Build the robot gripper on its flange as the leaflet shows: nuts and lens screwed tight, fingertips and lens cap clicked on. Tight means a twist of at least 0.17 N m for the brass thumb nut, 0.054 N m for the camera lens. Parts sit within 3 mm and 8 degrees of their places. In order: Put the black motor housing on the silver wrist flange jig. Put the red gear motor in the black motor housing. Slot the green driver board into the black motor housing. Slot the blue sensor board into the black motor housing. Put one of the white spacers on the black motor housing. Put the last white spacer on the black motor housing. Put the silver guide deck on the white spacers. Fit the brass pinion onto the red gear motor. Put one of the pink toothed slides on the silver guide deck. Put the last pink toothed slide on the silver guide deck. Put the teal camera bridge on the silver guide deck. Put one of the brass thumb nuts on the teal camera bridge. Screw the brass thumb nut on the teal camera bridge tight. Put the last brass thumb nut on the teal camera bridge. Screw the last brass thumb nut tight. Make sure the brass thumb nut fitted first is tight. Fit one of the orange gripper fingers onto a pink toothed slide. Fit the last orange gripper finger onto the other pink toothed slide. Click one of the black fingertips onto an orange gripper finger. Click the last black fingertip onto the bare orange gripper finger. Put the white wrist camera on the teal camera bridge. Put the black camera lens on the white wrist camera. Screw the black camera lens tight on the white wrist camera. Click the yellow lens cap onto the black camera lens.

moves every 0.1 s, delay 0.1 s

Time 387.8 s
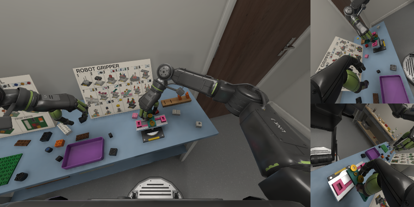C550 R493615326499600500423499436021t515528624i524566626m507564625r490540566l479539559e575568306 L424592308500600501422501437031t515476624i524430626m506430625r490460566l479461559e366554230 E500549

Ri500495500m500499500
Rt501511496i499494498m499494497r500500499
Rt503528489i498487495m499485493r500500497l500500497
Rt504531487i497485494m499484493
Ri498485494m499484493r500500497l501500497
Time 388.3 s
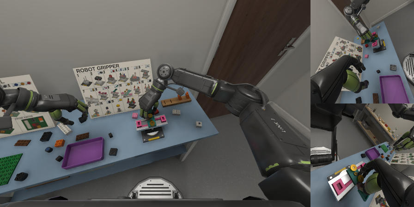C550 R493615326499600500423499436016t515531624i524563625m506563625r490540564l479539558e575568306 L424592308500600501422501437031t515476624i524430626m506430625r490460566l479461559e365554230 E500549

R501498499500506500500r500500497l501501498
R501499499500525500500l501501498
R501499499501541500500t504530487i497485495r500500497l500500498e534495490
R501499499501545500500t503527489i497487495m500487494l500500498
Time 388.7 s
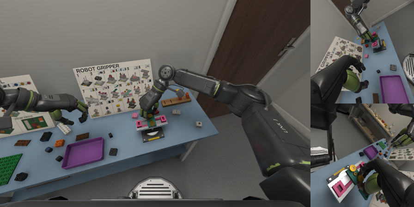C550 R494615326499600500414499449015t515532624i525562625m505561625r490540561l479540555e579569305 L425592308500600501422501437031t515476624i524430626m506430625r490460566l479461559e366554230 E500549

R501499500501544501500t507527489i496487495m500486494r500501497l500500498
R500499501501542501500t511528488i496487495m500484492l500501498
R500499502501542500500t514529487m500482491r500501498l500501498e511504494
R501499504501541500500t518529488r500501498e503519495
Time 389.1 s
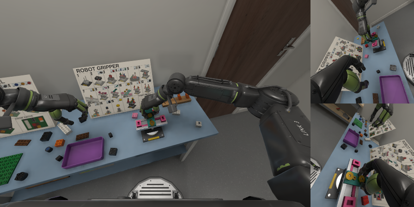C550 R493616325500600500402500518011t504534622i525558624m505563625r490541558l479541552e590566301 L424592308500600501422501437031t515476624i524430626m506430625r490460566l479461559e365554231 E500549

R502498504501539500500t521527489i497491497m500483492l500501499e496519498
R502498500501532501500t520524491m499488495r500501499e494512500
R501498498501518501500t519520492i497487495m499493497r499502499
R498498495500505500500t515515495i498489496m500503502
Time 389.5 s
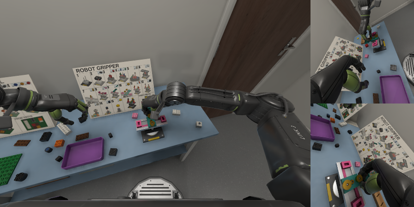C550 R494616326499600501423498563004t509538622i524562625m506551620r490542556l478542551e590571299 L424592308500600501422501437031t515476624i524430626m506430625r490460566l479461559e365554230 E500549

R498498495t515510497i498490497m501508504
Rt507506498i498493498m501505502
Ri498494498
Rt506500500i499498499m500504501r500499502l500500501
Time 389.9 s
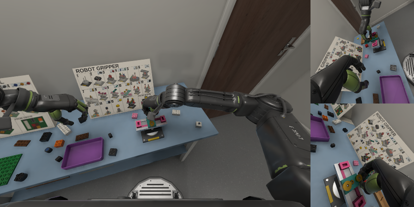C550 R494615326499600501424498565008t509537622i524563625m506557623r490543556l478542551e589571299 L424592307500600501422501437031t515476624i524430626m506430625r490460566l479461559e365554230 E500549

Rt507492502i500504500m500510502r500498506l501499504
Rt507488502i500506500m500513502l501498505
Rt508488502i500507500r500499504l501498507
Rt505491501i500504500r500500502
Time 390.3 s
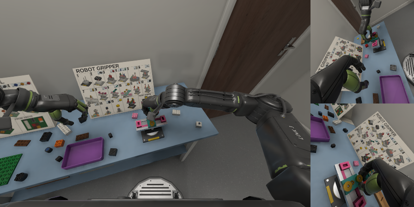C550 R493615325499600501424498565025t514527624i524567625m506567625r490541561l479540555e589571299 L424592308500600501422501437031t515476624i524430626m506430625r490460566l479461559e365554230 E500549

Rt501497500r500500502l500499503
Rt499500500r500500502
Rt499502500r500500502
Rr500500502
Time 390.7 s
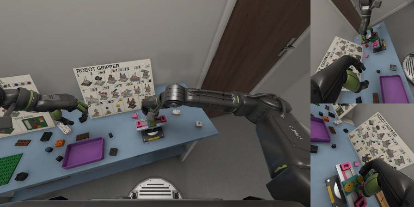C550 R493615325499600501424499564032t515523624i524570625m506570625r490541564l478539559e589571300 L424592308500600501422501437031t515476624i524430626m506430625r490460566l479461559e365554230 E500549

hold
Rr500499501
Rr500499501
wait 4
R502486499t500502500i500499500m500499500
R504474501500501500500t500510498i499496499m500496499r500500498l501500499
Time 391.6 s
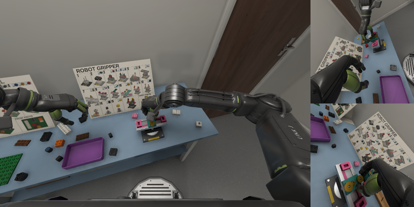C550 R493615325499600501424499564031t515524624i524570625m506570625r490540566l478539559e589570300 L424592308500600501422501437031t515476624i524430626m506430625r490460566l479461559e365554230 E500549

R515477514500505500500t500505500i500498500m500498500r501500500l501500500
R527489527500510500500t500498500i500500501m500500501r500500501
R535500535500512500500i500501501r500500501l500500501
R538505539500513500500m500501500
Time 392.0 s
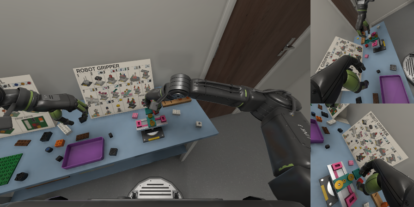C550 R501608334500600501430499572026t515528624i524569626m506568625r490540566l479539559e595567298 L424592308500600501422501437031t515476624i524430626m506430625r490460566l479461559e366554231 E500549

R539508540500514500500e515500491
R539509540500514500500e511500493
R538508539501514500500e509500494
R538508539501514500500e507501495
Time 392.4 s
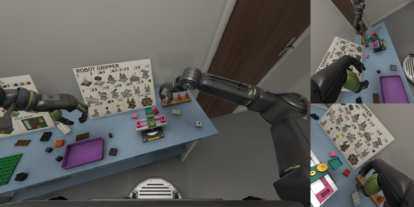C550 R517612351500600500446500584029t515525624i523569626m506569625r490540566l479539560e599567294 L424592308500600501422501437031t515476624i524430626m506430625r490460566l479461559e365554230 E500549

R539508540501514500500e503500498
R538509538500514500500
R536511537501513500500
R532514533501512500500
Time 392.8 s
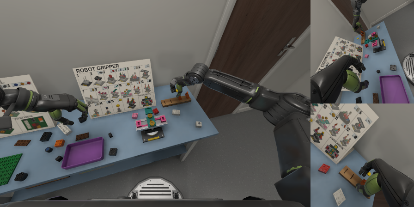C550 R534616369500600500466500594029t515524624i523569626m506569625r490540566l479539560e600568294 L424592308500600501422501437031t515476624i524430626m506430625r490460566l479461559e365554230 E500549

R520516520501508500500
R508517507
R502513501
R501507500
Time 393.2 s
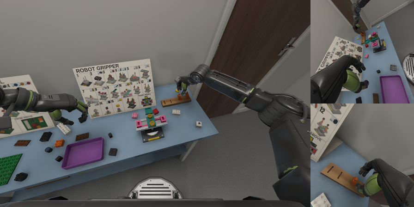C550 R541623376500600501474499597029t515524624i523569626m506569625r490540566l479539560e598571294 L424592308500600501422501437031t515476624i524430626m506430625r490460566l479461559e365554230 E500549

hold
hold
hold
hold
hold
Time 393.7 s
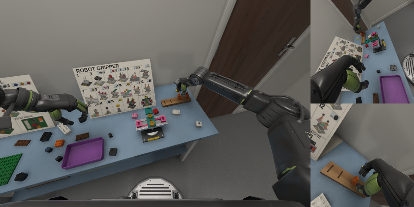C550 R541624377500600501474499597029t515524624i523569626m506569625r490540566l479539560e598571294 L424592308500600501422501437031t515476624i524430626m506430625r490460566l479461559e365554230 E500549

hold
R499507498
R497515498
R498518499
R500515500
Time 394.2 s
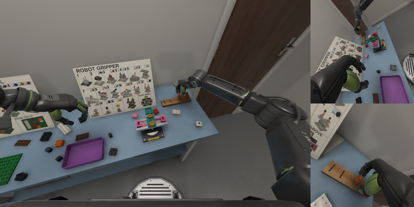C550 R540630377500600501474499597029t515524624i523569626m506569625r490540566l479539560e597574294 L424592308500600501422501437031t515476624i524430626m506430625r490460566l479461559e365554230 E500549

R501509499
hold
hold
hold
Rt500504500i500494499m500496500
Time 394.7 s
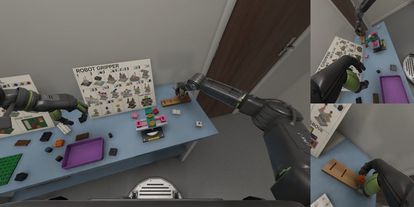C550 R540632377500600501474499597029t515524624i523569626m506569625r490540566l479539560e596575294 L424592308500600501422501437031t515476624i524430626m506430625r490460566l479461559e365554230 E500549

hold
Ri500494499m500496500
Rt500503500i500496500m500495500
Rt500503500
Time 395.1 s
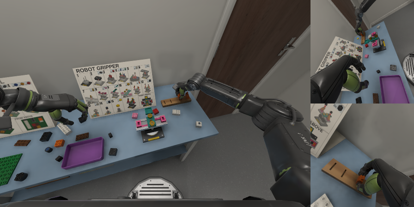C550 R540632377500600501474499597019t515529624i523562625m506564625r490540566l479539560e596575294 L424592308500600501422501437031t515476624i524430626m506430625r490460566l479461559e365554230 E500549

Ri500497500m500495500
Rt500499500i500501500m500495500
Rt500508498i500497499m500497498r500500499l500500499
Rt501518494i499492497m499493496r500500497l501500497
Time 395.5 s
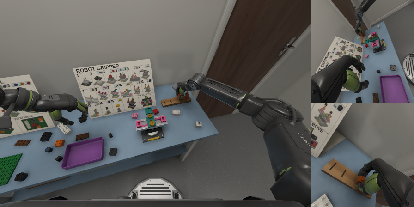C550 R540632377500600501474499597017t515529624i524561625m506560625r490540566l479539560e596575294 L424592308500600501422501437031t515476624i524430626m506430625r490460566l479461559e365554230 E500549

Rt502526491i498488496m499490495
R501499499t502523491r500500497l501501497
Rt502523492i498488496m500489495r500500497l501500497
hold
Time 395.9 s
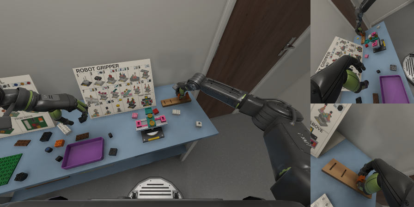C550 R540632377500600501474499597014t515532623i523561625m506561625r490540562l479539556e596575294 L424592308500600501422501437031t515476624i524430626m506430625r490460566l479461559e365554230 E500549

Rt502522492r500500497l500500498
Rm499488495r500500497l500500498
R501492499
R501480499r500501498l500501498
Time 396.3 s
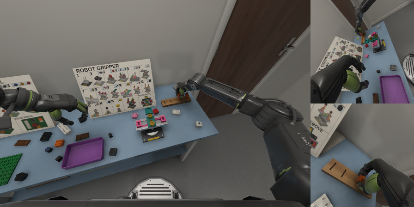C550 R540631377500600501474499597014t515532624i524560625m507561625r490540559l479539553e596575294 L424592308500600501422501437031t515476624i524430626m506430625r490460566l479461559e365554230 E500549

R497470492e506484501
R489467481
R482470469r500501499l500501499
R477475461
